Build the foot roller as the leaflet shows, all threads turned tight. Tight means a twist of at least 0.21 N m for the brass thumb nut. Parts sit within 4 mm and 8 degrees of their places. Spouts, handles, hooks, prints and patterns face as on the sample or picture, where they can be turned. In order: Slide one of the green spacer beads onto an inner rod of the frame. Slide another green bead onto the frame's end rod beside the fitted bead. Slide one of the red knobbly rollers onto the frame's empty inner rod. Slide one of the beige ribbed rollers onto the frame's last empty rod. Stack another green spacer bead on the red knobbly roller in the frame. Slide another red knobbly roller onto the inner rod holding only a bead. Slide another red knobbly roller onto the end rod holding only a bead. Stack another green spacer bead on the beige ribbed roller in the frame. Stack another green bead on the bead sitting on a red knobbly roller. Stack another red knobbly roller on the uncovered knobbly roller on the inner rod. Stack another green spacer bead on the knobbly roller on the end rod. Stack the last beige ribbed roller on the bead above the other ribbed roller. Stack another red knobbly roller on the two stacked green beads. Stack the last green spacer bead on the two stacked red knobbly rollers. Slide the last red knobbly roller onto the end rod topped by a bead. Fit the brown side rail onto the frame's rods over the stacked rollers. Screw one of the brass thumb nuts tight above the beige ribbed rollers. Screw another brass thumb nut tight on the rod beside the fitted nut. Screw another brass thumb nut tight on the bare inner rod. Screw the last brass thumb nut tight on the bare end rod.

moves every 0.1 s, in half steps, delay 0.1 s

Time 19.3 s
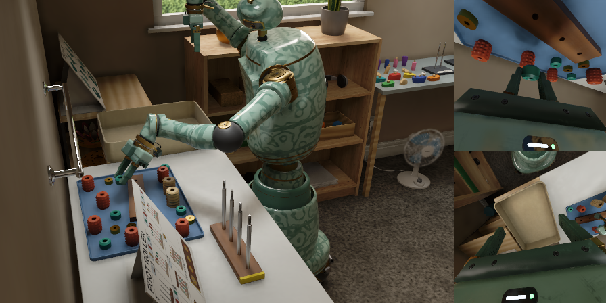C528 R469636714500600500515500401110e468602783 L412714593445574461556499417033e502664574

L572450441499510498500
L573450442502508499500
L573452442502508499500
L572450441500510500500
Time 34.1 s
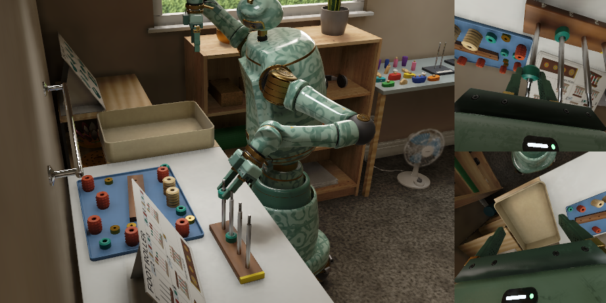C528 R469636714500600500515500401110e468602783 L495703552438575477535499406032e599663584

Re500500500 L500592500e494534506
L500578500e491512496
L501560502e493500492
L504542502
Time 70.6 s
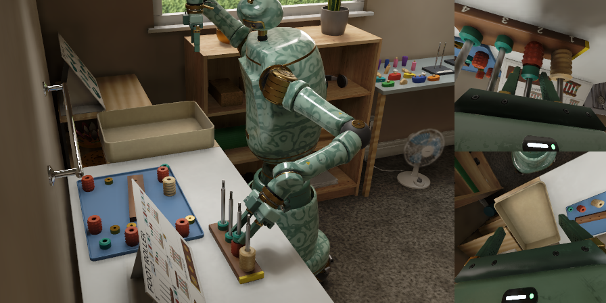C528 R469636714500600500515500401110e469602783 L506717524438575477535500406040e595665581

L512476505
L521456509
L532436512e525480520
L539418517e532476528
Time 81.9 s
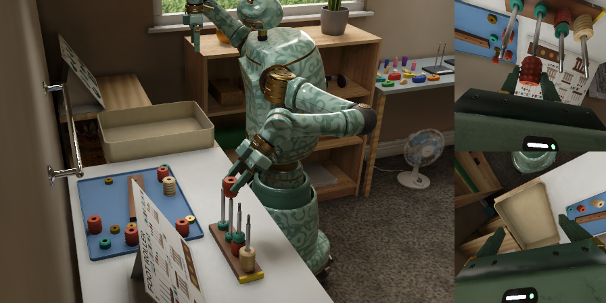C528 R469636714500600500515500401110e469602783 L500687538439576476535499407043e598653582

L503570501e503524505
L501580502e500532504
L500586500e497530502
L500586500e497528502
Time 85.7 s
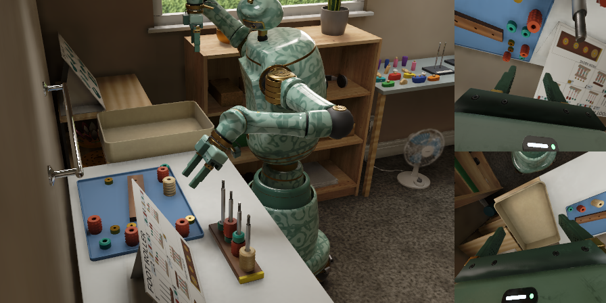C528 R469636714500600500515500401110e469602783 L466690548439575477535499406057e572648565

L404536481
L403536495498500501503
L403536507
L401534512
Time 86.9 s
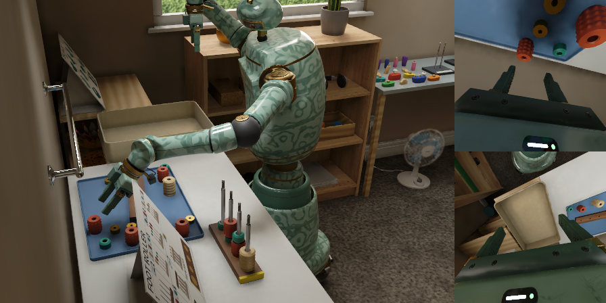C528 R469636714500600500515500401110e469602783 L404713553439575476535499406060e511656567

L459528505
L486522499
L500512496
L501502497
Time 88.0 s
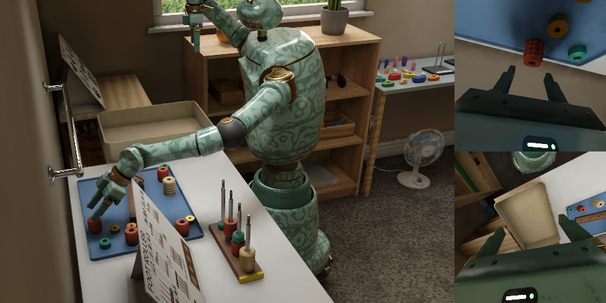C528 R469636714500600500515500401110e469602783 L397720553438575476535499406060e501661574

L501526502499500498500e491504508
L503536501
L503534501
L502526499
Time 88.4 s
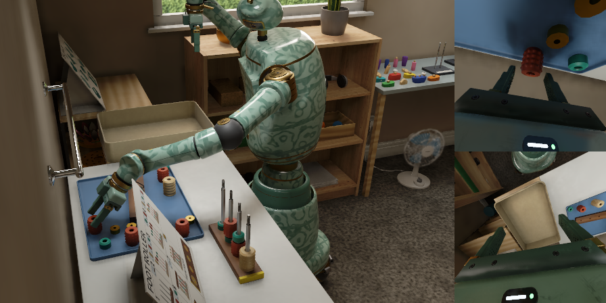C528 R469636714500600500515500401110e469602783 L397726553438575476535499406060e499662575

L500516500
L500510500
L501504502
hold
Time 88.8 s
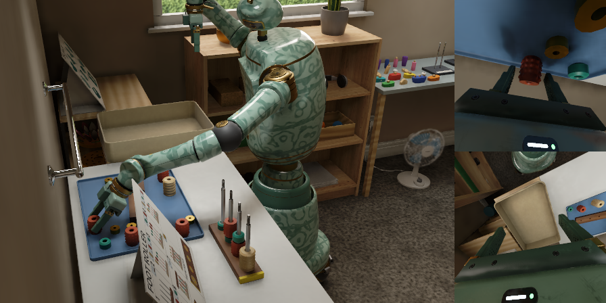C528 R469636714500600500515500401110e469602783 L397730553438575476535499406060e498664576

L502498499
L502498499500500500460
L500498500500500500460
L500498500500500500460
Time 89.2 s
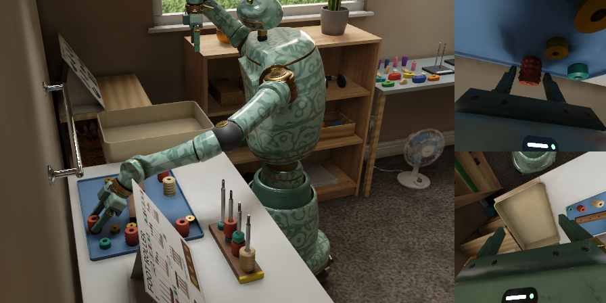C528 R469636714500600500515500401110e469602783 L397730553438575476535499406043e498664576

L500498500500500500490
L501498502500500500490
L501498502500500500490
hold
hold
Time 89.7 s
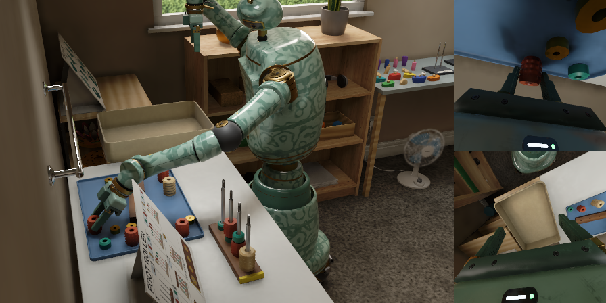C528 R469636714500600500515500401110e469602783 L397730554439575476535499406043e498664576

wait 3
L502488499501500502500
L504474500
L517456502
L533444506
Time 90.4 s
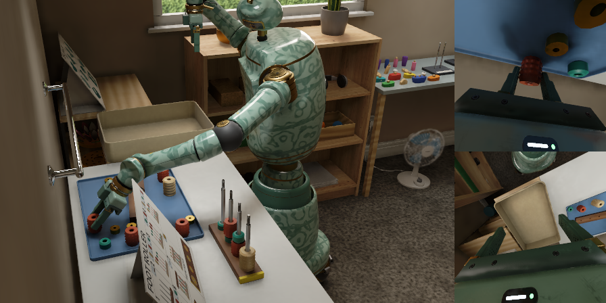C528 R469636714500600500515500401110e469602783 L397728553438575476535499406043e499663575

L559444510
L581450514
L593452514
L596454515
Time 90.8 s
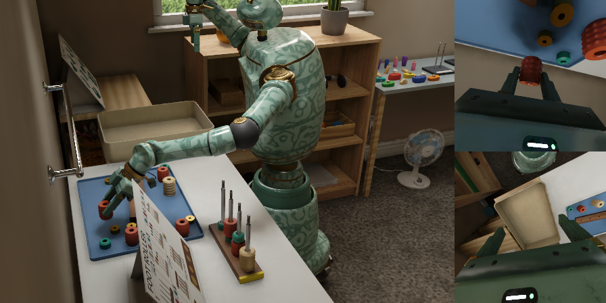C528 R469636714500600500515500401110e469602783 L409716555438574476535499406043e513657567

L594454516
L594452516
L594452516
L594454516
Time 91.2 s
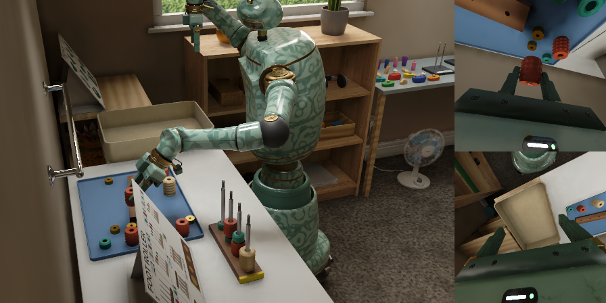C528 R469636714500600500515500401110e469602783 L429706559438574476535499406043e534653560

L593454514
L593454514
L594454516e595494510
L594454516
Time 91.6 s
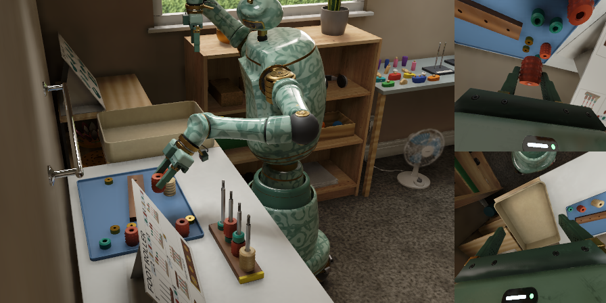C528 R469636714500600500515500401110e469602783 L449696562438574476535499406043e554649560

L594454516
L594454516
L594454516e592502540
L593456509e591508547
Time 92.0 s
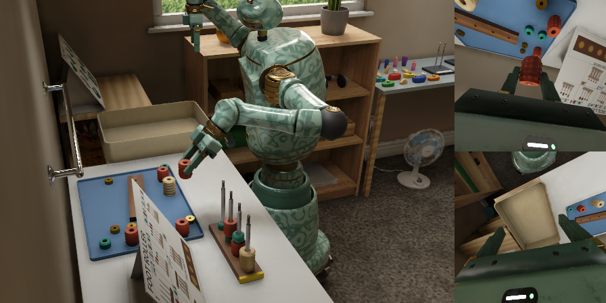C528 R469636714500600500515500401110e469602783 L472684566438574476535499406043e579649568

L589464486e588508554
L584474462e578510557
L565486445e555512545
L544496440e532512528
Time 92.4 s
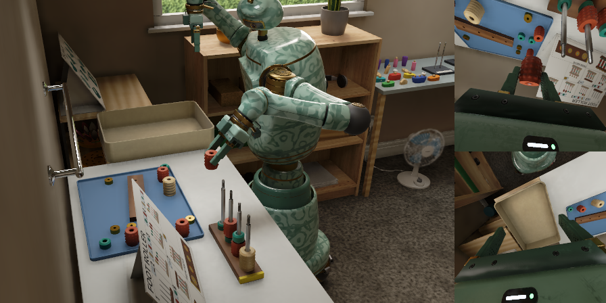C528 R469636714500600500515500401110e469602783 L488678563438575476535499406043e593650577

L525502451e514508513
L514502469500500500500e506506506
L506500487
hold
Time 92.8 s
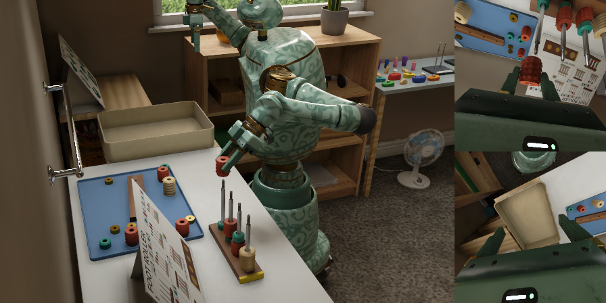C528 R469636714500600500515500401110e469602783 L495678552438575477534499406043e598652581

hold
hold
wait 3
L500508500499500498500
L497520499
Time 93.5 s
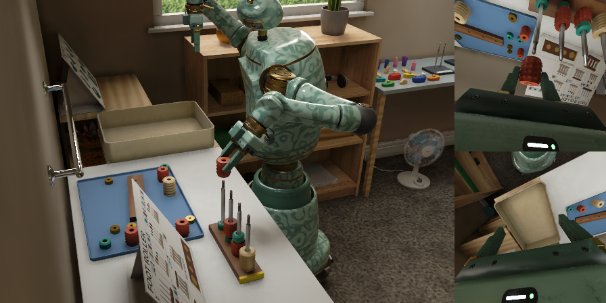C528 R469636714500600500515500401110e469602783 L495678552438575476535499406043e598652581

L497536499499500498500
L500546500e502516503
L503552501e500522504
L501558502e503520505
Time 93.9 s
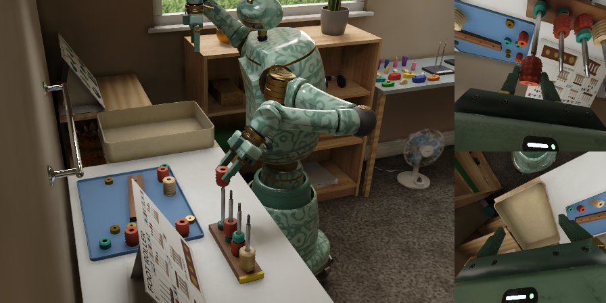C528 R469636714500600500515500401110e469602783 L495686552439575476534498406043e598654581

L501570502e503520505
L500582500e500524504
L502586499e501530506
L502586499e498530504
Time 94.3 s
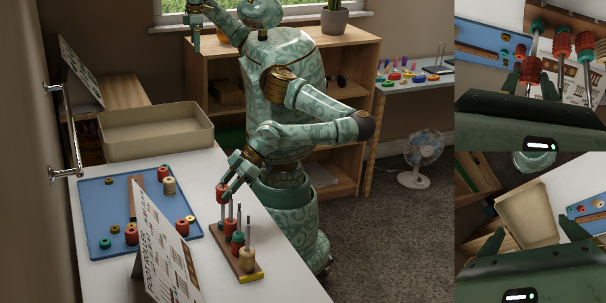C528 R469636714500600500515500401110e469602783 L495705552439575476534499406042e598661583

L500572500e499526503
L501556502e496518500
L501536502e496516500
L501520502
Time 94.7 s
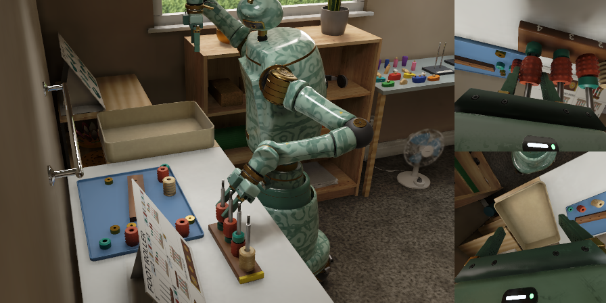C528 R469636714500600500515500401110e469602783 L495718552439575476534499406042e597666583

L502508499
hold
hold
hold
L501498502500500500510
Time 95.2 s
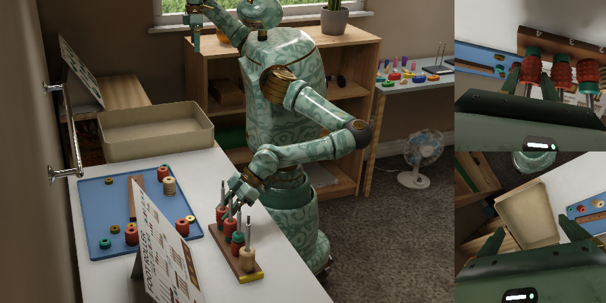C528 R469636714500600500515500401110e469602783 L495719552439575476534499406042e597666583

L501498502500500500508
hold
hold
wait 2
L500488500
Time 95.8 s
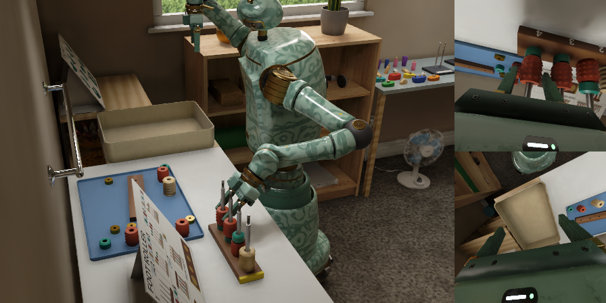C528 R469636714500600500515500401110e469602783 L495719552439575476534499406050e597666583

L500474500
L500450500
L500428500e506474499
L501410502e503470498
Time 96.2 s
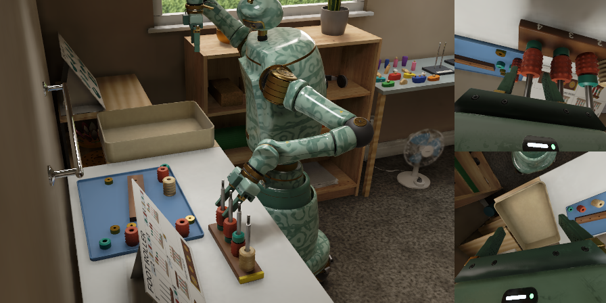C528 R469636714500600500515500401110e469602783 L495713552439575476535499406050e598663583

L500398500e502468496
L499392503e499470494
L496396509e495468491
L486416536e488468486
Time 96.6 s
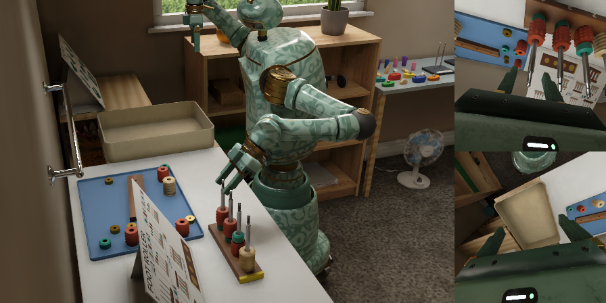C528 R469636714500600500515500401110e469602783 L495689553439575476535498406050e598654582

L472444560e479472480
L452484562e462482466
L436520541500498500500e441490453
L428540495e431496452
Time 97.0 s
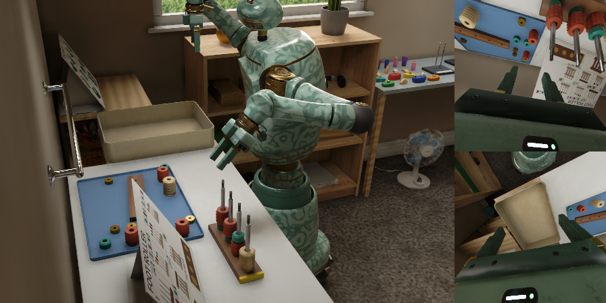C528 R469636714500600500515500401110e469602783 L489680563439575476535498406050e593650577

L429544455501498502500e431502459
L425544441501496502500e427502461
L420544444498496501500e421500462
L416546453498496501500e414500466
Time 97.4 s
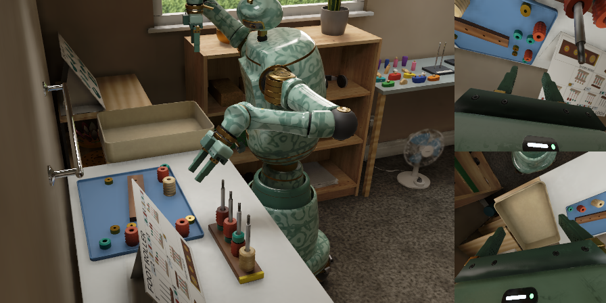C528 R469636714500600500515500401110e469602783 L470691555439576475537499407050e573650565

L415546459
L410546463498496501500
L409544469498496501500
L408544472500496500500
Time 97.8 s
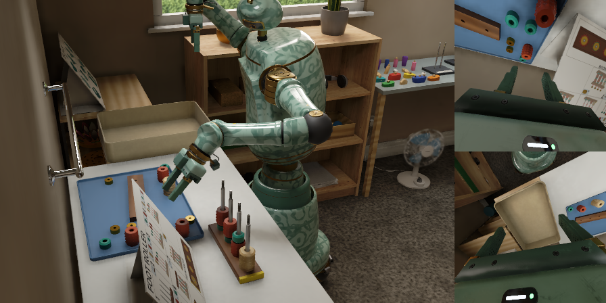C528 R469636714500600500515500401110e469602783 L451701547440575473539499408050e553650560

L408544472501496502500
L408544472499496503500
L407546470498496501500e397510513
L407546470498496501500e390512521
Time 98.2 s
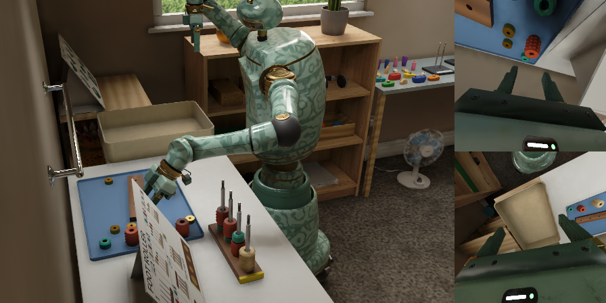C528 R469636714500600500515500401110e469602783 L433710542440575472541500409050e536652560

L410542471498496501500
L423542474498496501500
L437538478
L462532485
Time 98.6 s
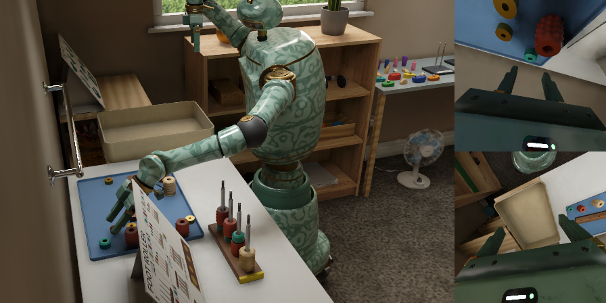C528 R469636714500600500515500401110e469602783 L414720537441576471544500410050e513656566

L486524492
L499512494
L502502496
hold
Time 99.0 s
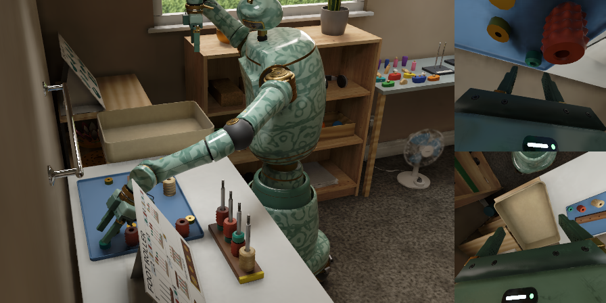C528 R469636714500600500515500401110e469602783 L409726535441575470544499410050e506660570

hold
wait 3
L502508499
L502518499
L500528500
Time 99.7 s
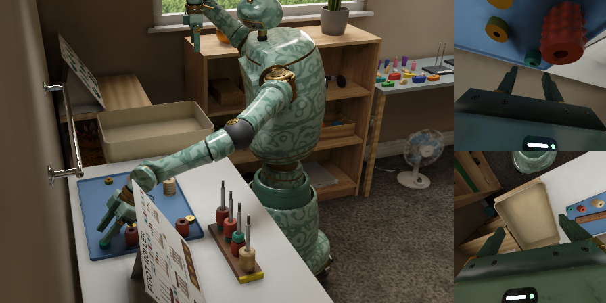C528 R469636714500600500515500401110e469602783 L409727535441575470544499410050e506660570

L500532500500498500500
L500526500
L502516499
hold
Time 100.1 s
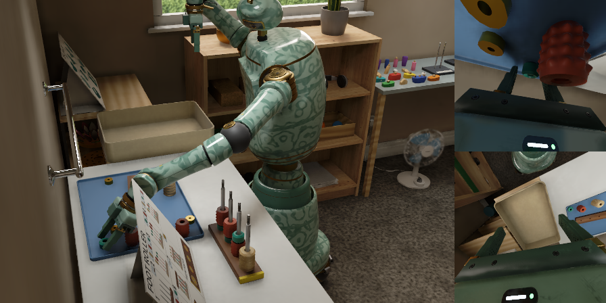C528 R469636714500600500515500401110e469602783 L409733534441575470545499411050e504664572

hold
L501498502500500500460
L501498502500500500460
L502498499500500500460
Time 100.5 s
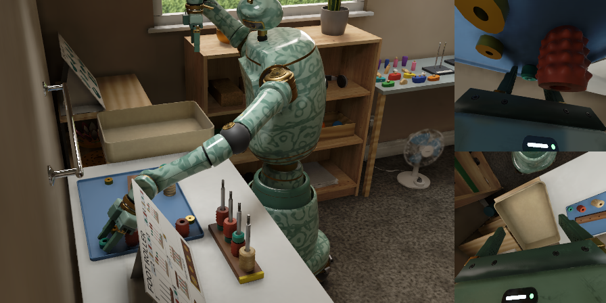C528 R469636714500600500515500401110e469602783 L409734534441575470545499411049e504664572

L502498499500500500490
L500498500500500500490
L501500502500500500490
hold
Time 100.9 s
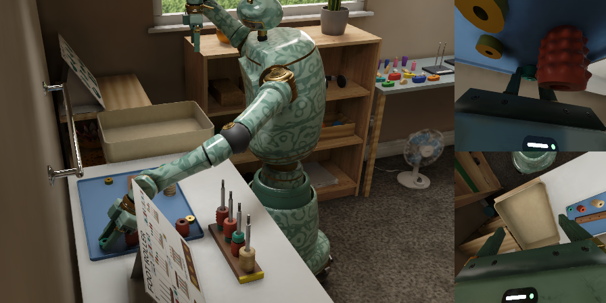C528 R469636714500600500515500401110e469602783 L409734534441575470545499411032e504664572

hold
hold
L500498500
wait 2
L501488502
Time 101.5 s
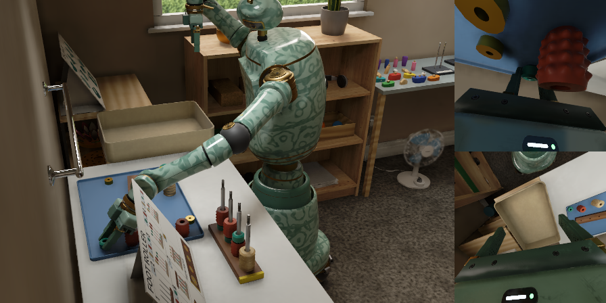C528 R469636714500600500515500401110e469602783 L409734534441575470545499411032e504664572

L503474501499502503500
L511454503
L525440507
L547432515500502500500e564456463
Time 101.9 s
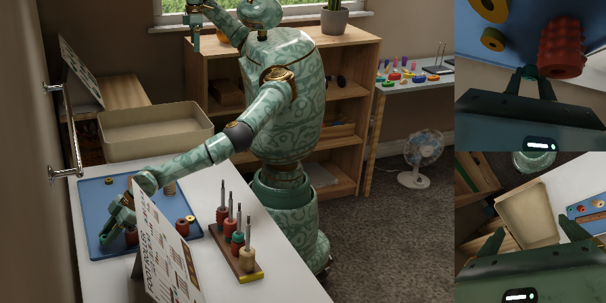C528 R469636714500600500515500401110e469602783 L410727535440574470544499410032e510659568

L565430521500504500500
L576430524502504499500
L577430523502504499500
L576430524502506499500
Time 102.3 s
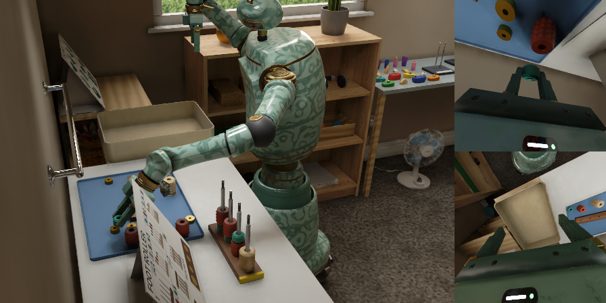C528 R469636714500600500515500401110e469602783 L422714539440574471543499410032e524653562

L576432524
L575432522500504500500
L575430522500504500500
L576430524501504497500
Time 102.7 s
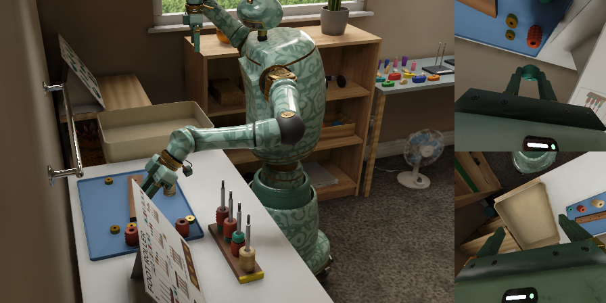C528 R469636714500600500515500401110e469602783 L440697544438574473539499408032e548650560

L576430524501504497500
L576432521500506500500
L580436515
L585450496502504499500e571516520
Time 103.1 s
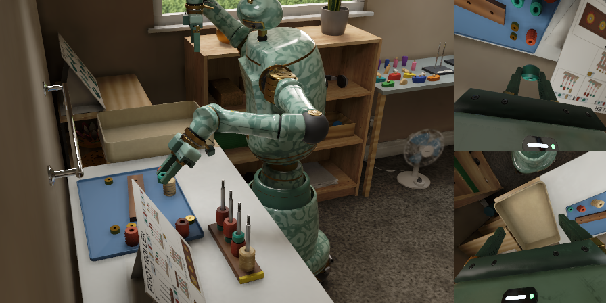C528 R469636714500600500515500401110e469602783 L454683548438574474537499407032e560650561

L588468473
L586488453
L583502439
L580508434e550520527
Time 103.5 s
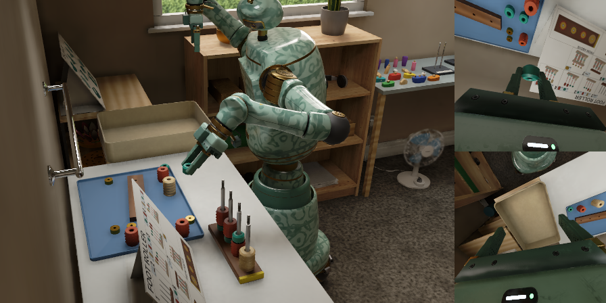C528 R469636714500600500515500401110e469602783 L473676544437574476535499406032e576653567

L578512431e543526526
L575514430
L575514430
L575512430
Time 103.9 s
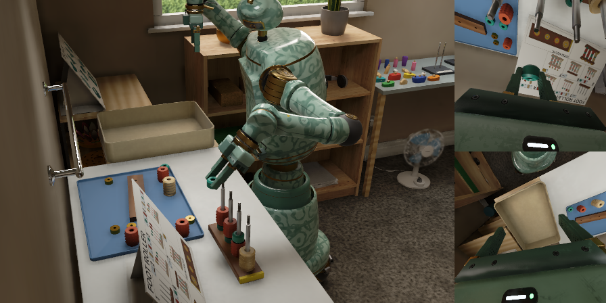C528 R469636714500600500515500401110e469602783 L492679527438575477535500406032e587658574

L574514433e513516511
L567512439e507518508
L556510450
L538508465499500498500
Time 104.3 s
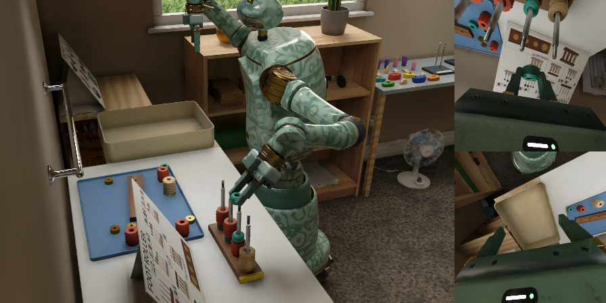C528 R469636714500600500515500401110e469602783 L505681514437574477535500406032e589660575

L523504480
L511502491
hold
L500498500
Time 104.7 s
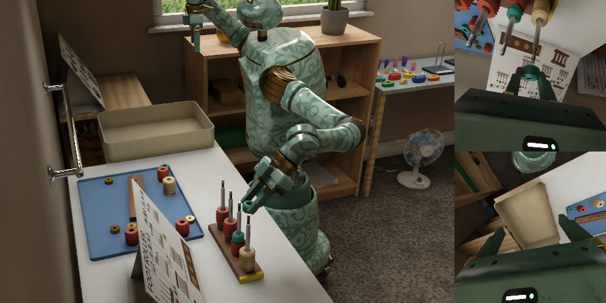C528 R469636714500600500515500401110e469602783 L511683509438575477535499406032e590661576

hold
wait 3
L500508500
L500522500501500497500
L500536500
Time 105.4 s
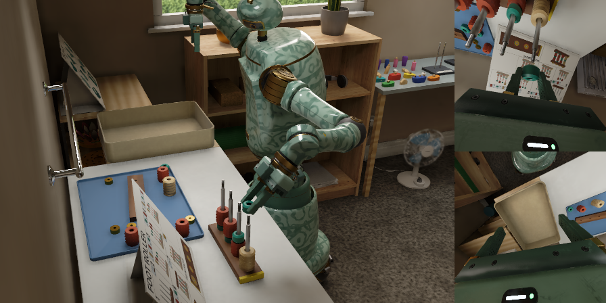C528 R469636714500600500515500401110e469602783 L511683509438575477535499406032e589661575

L500546500e502520503
Re498502501 L503554501e502526508
L501560502e502524508
L501570502e503524510
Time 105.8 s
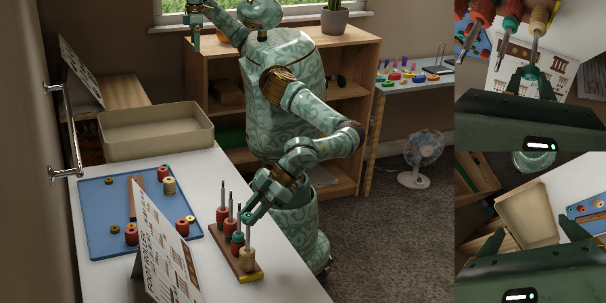C528 R469636714500600500515500401110e468603783 L511693509439576477535499406032e590664576

L500578500e498532508
L500570500
L501552502
L501534502
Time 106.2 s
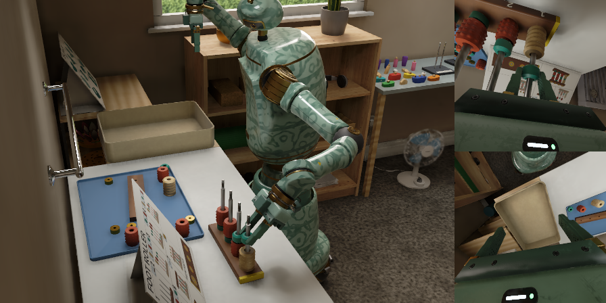C528 R469636714500600500515500401110e468602783 L511710509439576477535500406032e589671578

L503520501
L502508499
hold
hold
